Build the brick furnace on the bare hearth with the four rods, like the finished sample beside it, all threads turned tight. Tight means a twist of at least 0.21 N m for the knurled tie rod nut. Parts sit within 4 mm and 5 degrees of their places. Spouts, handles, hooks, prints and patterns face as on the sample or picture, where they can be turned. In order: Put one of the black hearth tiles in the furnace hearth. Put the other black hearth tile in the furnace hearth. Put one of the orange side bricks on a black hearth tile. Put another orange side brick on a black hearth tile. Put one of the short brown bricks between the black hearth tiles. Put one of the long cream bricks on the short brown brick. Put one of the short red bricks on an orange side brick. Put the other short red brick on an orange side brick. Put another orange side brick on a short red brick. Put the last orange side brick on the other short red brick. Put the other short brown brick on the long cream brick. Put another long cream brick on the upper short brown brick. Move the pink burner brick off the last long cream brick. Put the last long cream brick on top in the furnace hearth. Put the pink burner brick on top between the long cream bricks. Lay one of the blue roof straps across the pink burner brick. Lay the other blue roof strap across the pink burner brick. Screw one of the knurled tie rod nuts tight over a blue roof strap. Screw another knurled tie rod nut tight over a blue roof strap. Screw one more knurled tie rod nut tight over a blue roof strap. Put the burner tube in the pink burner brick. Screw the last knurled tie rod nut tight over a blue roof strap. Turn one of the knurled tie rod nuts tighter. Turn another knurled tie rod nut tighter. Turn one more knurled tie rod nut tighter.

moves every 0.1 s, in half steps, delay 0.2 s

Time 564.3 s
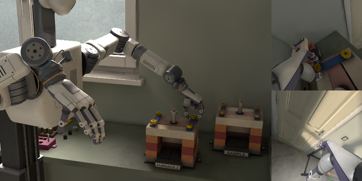C517 R467601485500600500591500459096t515488623i521606624m504606625r487607622l472604602e373591477 L570673701499600500400499509029t515475625i523431625m507431625r490460566l478461559e480589738

L503498499501404498500
L503500499500392500500
L503502499500386500500
L502502501500384500500
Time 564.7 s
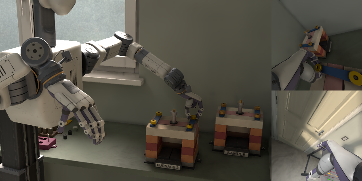C517 R467601485500600500591500459096t515488623i521606624m504606625r487607622l472604602e373591477 L571673701500600500413500451029t515475625i523431625m507431625r490460566l478461559e485593736

L500500500502384501500e576542447
L498500499501386503500
L500500500501386503500
L498502499499386502500
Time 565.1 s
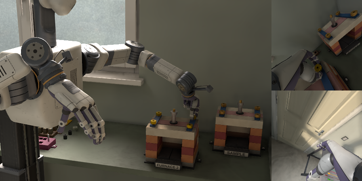C517 R467601485500600500591500459096t515488623i521606624m504606625r487607622l472604602e373591477 L571673701501600500464500407029t515475625i523431625m507431625r490460566l478461559e499602728

L498502499499386502500
L498502499499398502500
L500504500501422503500e530508462
L500504500500452500500
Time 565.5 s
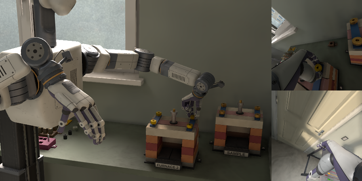C517 R467601485500600500591500459096t515488623i521606624m504606625r487607622l472604602e373591477 L571673701500600500549500413029t515475625i523431625m507431625r490460566l478461559e510609716

L500502500500478500500
L498502499500494500500
L500500500
hold
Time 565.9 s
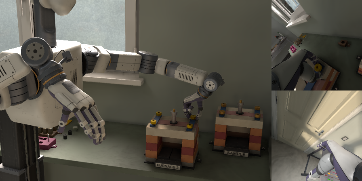C517 R467601485500600500591500459096t515488623i521606624m504606625r487607622l472604602e373591477 L571673701500600500572500431029t515475625i523431625m507431625r490460566l478461559e515610711

Lt500496500i500503500m500504500
Lt500494500i500504500m500505500
Li500504500m500505500
Lt500500499i500504500m500501500
Lt501489497i500504499m499505498r500500499
